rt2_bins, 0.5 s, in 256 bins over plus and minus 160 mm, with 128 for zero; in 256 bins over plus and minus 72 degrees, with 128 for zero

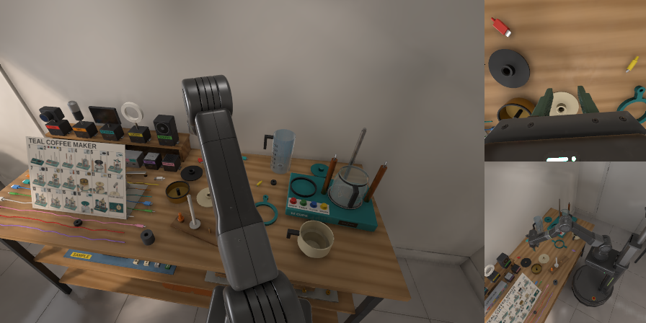R 663 236 104, 0 -1 -100, -2 -100 1, 46. Base. Camera -83 14 780, 76 12 -64, 15 -99 0

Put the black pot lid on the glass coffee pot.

0 149 217 108 129 128 129 149 128 128 128
